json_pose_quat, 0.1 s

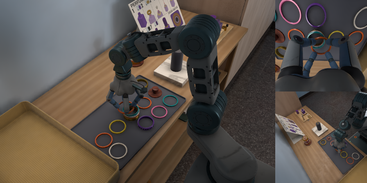R 530 -25 86, 1 0 -100, 72 70 1, 49, tips 0 -34 156, 34 0 156, 0 33 156, -34 0 156. Base. Camera 56 508 843, 44 -57 -69, -81 -59 -2
{"arm": {"position": [0.530, -0.025, 0.086], "rotation": [0.002, 0.389, 0.921, 0.003], "gripper": 0.049, "thumb": [0.000, -0.034, 0.156], "index": [0.034, 0.000, 0.156], "middle": [0.000, 0.033, 0.156], "ring": [-0.034, 0.000, 0.156]}, "base": [0.000, 0.000, 0.000]}

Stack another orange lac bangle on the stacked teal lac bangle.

{"arm": {"position": [0.521, -0.042, 0.078], "rotation": [0.000, 0.389, 0.921, 0.000], "gripper": 0.034, "thumb": [0.000, -0.025, 0.153], "index": [0.018, 0.000, 0.150], "middle": [0.000, 0.018, 0.150], "ring": [-0.017, 0.000, 0.150]}}
